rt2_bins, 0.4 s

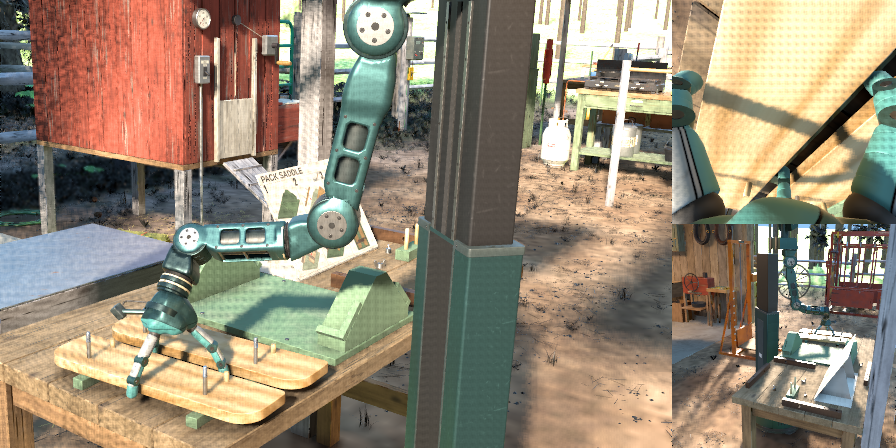R 424 -65 9, 0 0 -100, -71 -71 0, 148, tips 0 -99 143, 85 49 144, -85 49 144. Base. Camera 523 1294 641, -28 -93 -25, -96 28 4

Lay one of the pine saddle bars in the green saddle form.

0 128 128 127 128 128 128 0 128 132 131 124 127 131 132 127 131 128 128 128
